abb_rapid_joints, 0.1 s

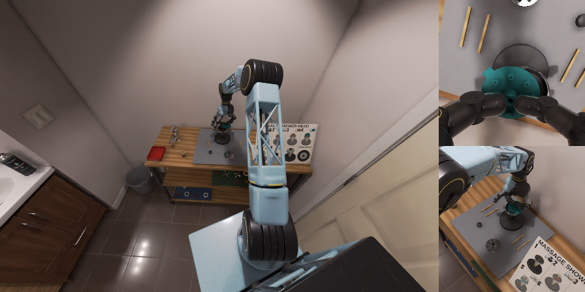R joints 23 49 14 77 -14 57 -88, 829 -208 188, -3 -1 -100, 14 99 -1, 8, tips 0 -18 158, 30 100 175, 0 13 160, -30 100 175. Torso joints 577. Camera 14 173 908, 63 -25 -73, -37 -93 0
MoveAbsJ [23.1,49.3,13.9,76.6,-13.6,57.3,-88.1], vmax, fine, tool0;
g_MoveTo 7.9;
Set_thumb [0.0,-18.4,158.2];
Set_index [30.3,99.9,174.6];
Set_middle [0.0,12.8,159.7];
Set_ring [-30.3,100.0,174.6];
Set_torso [577.4];

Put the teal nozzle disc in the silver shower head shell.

MoveAbsJ [20.7,50.4,11.9,74.2,-11.7,58.4,-79.7], vmax, fine, tool0;
g_MoveTo 0.0;
Set_thumb [0.0,-11.9,154.3];
Set_index [30.3,99.6,174.8];
Set_middle [0.0,3.8,154.8];
Set_ring [-30.3,99.6,174.8];
